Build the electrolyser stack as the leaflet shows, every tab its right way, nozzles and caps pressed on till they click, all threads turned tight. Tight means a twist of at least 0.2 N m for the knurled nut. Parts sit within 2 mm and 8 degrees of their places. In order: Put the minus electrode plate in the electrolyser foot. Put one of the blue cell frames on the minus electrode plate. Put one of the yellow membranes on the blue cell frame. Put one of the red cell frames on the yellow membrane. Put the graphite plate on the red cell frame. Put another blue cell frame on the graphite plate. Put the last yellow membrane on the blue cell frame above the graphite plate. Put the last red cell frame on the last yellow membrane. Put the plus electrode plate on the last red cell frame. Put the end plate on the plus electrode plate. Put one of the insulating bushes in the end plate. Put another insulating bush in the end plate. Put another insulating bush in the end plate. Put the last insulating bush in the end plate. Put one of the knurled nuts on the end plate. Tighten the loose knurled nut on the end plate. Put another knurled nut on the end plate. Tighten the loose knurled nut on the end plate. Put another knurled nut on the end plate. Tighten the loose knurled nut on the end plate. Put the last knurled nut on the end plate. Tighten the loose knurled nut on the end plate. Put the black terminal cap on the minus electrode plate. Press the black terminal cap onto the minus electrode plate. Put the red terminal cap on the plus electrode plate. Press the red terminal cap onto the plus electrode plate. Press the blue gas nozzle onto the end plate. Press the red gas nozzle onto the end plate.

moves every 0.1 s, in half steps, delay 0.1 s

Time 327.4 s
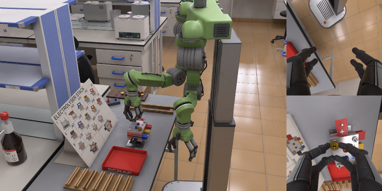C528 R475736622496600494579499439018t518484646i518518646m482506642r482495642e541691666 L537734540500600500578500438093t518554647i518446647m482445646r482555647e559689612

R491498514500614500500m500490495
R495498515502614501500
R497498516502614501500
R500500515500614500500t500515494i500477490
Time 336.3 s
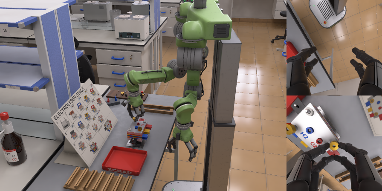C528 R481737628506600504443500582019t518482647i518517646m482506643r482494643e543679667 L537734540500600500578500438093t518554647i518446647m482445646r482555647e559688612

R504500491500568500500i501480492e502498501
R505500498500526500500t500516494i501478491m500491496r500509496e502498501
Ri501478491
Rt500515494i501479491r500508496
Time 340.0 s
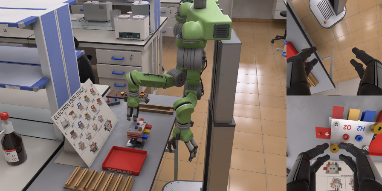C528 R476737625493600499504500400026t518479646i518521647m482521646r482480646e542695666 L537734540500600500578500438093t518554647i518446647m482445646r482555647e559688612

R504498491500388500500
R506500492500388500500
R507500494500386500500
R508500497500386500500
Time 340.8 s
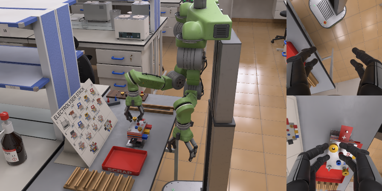C528 R479737623501600493599500513026t518479646i518521647m482521646r482480646e540698666 L537734540500600500578500438093t518554647i518446647m482445646r482555647e559688612

R515498500502386501500e501482498 Le500498500
R520498500500390500500
R515500500500426500500
R507500499500468500500
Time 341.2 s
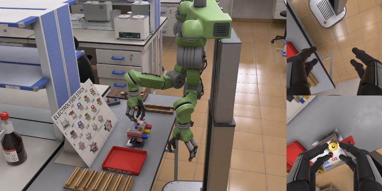C528 R481736623505600495566500575026t518478646i518521647m482521646r482480646e540696665 L537734540500600500578500438093t518554647i518446647m482445646r482555647e559688612

hold
hold
Ri500498500m500499501
R499498502t501506501i500495500m500496501r500504501
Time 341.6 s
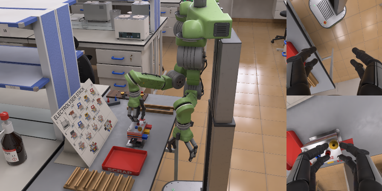C528 R482737623506600496554500584026t518479646i518521647m482521646r482480646e540697665 L537734540500600500578500438093t518554647i518446647m482445646r482555647e559688612

Rt501509500i500495500m500496500
R499500502t500505500i500495500m500494500r500504500
R499500502t500499499i500499499m500494499r500506499
Rt500509496i500488495m500490496r500510496
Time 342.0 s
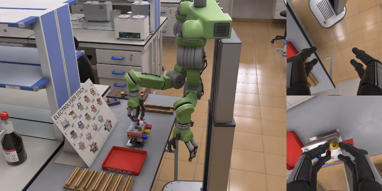C528 R482736623506600496554500584021t518482647i518519648m482516647r482483647e540696665 L537734540500600500578500438093t518554647i518446647m482445646r482555647e559688612

Rt500519492i500475489m500480490r500522490
Rt500527488i500465482m500471483r500529483
Rt500527487i500465481r500524486
R500498500500510500500m500479487r500521487
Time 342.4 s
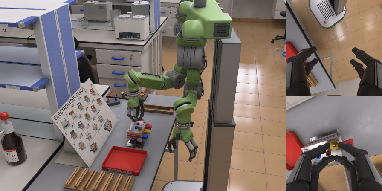C528 R482737623506600496554500584018t518483646i518517646m482505642r482495642e540696665 L537734540500600500578500438093t518554647i518446647m482445646r482555647e559688612

R498498499500524500500t500525488i500466482m500480488r500521488
R496498498500542500500r500520488
R495500496500558500500t501524489i500467483m500481489r500520489
R495500496500564500500
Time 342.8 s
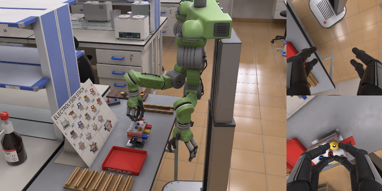C528 R481737622505600495576500565018t517484646i518517646m482505642r482495642e540696665 L537734540500600500578500438093t518554647i518446647m482445646r482555647e559688612

R493498497500566500500
R492498498500566500500
R492498498502568501500t501523489i499468484m500482490r500519490
R492500498502568501500i499468484r500518490
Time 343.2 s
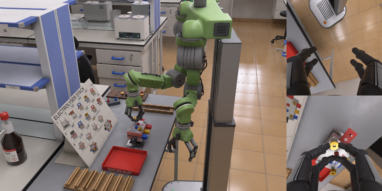C528 R479736621502600493596500529018t518483647i518517646m482505642r482495642e540695665 L537734540500600500578500438093t518554647i518446647m482445646r482555647e559688612

R493500501499566502500i499468484
R492498503499566502500i499469484m500483490
R492498503500566500500i499469484
R492500503500566500500
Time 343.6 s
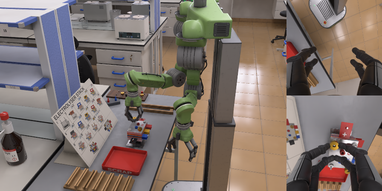C528 R477737621499600493598500481018t517483647i518517646m482505642r482495642e541693666 L537734540500600500578500438093t518554647i518446647m482445646r482555647e559688612

R492498503500568500500
R503498497500486500500t501521490i499469485m500483491r500517490
Ri499469485
Ri499470485
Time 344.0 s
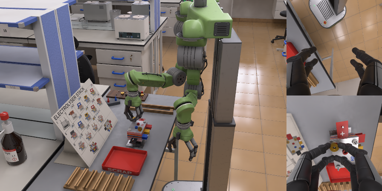C528 R477737623498600494595500468016t519484646i518516646m482505642r482495642e541692666 L538734541500600500578500438093t518554647i518446647m482445646r482555647e559688612

hold
hold
hold
R500500500500500500500
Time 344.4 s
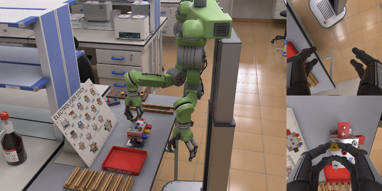C528 R477737622498600494595500469016t519484646i518517646m482505642r482495642e541692666 L538734540500600500578500438093t518554647i518446647m482445646r482555647e559688612

hold
hold
hold
hold
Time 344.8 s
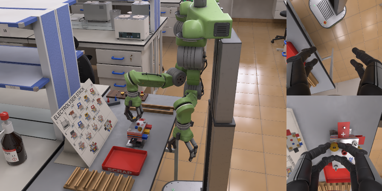C528 R477737623498600494595500469016t519484646i518517646m482505642r482495642e541692666 L538734540500600500578500438093t518554647i518446647m482445646r482555647e559688612

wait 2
Rm500484491r500516490
Rt499519492i500472487m500486492r500514492
Rt500509497i500487496m500495497r500505497
Rt500499500i500500501m500503500r500497500
R500500500i500501500m500504500r500496500
Rt500498499i500501499m500504500r500496500
Ri500501499m500503500
Rt500497500i500502500m500503501r500497501
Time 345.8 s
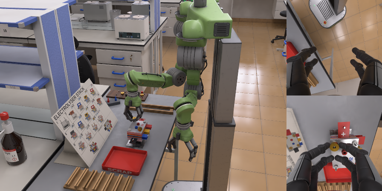C528 R477737622498600494595500469021t519482646i518519647m482509642r482491642e541692666 L537734540500600500578500438093t518554647i518446647m482445646r482555647e559688612

Ri500503500
Rt500499500
R499498497497514501500i500501500m500503501r500497501
R494496493497532501500i500499500m500506502r500493502
R494498493497530501500t499499501m500508503r500492503
